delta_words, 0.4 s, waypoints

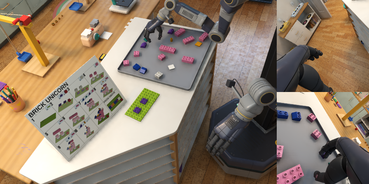R -51 1072 1255, -2 100 -1, -99 -2 -16, 42, tips 15 18 124, 24 76 125, 6 75 125, -10 40 66, -21 39 60. L 181 903 475, 0 100 0, 87 0 50, 96, tips 15 12 123, 21 -106 124, 4 -106 125, -13 -107 122, -28 -104 102. Base. Camera 1139, -11 78 62, 99 14 0

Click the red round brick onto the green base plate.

R right 31 away 162 cw 19 tipright 1 open 1t500500500i500500500m500500500r500500500l500500500 L right 0 B500500500
